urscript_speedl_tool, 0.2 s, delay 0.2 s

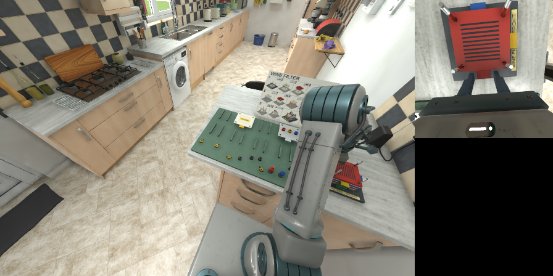R 586 593 342, 16 98 -8, -43 0 -90, 44. Base. Camera 669, 0 76 65, 100 0 0

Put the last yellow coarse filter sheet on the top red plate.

speedl(in_tool([-0.175, -0.061, -0.036, 0.12, 0.00, -0.63]), a=5)
rq_move(153)
set_base([0.000, 0.000, 0.00])
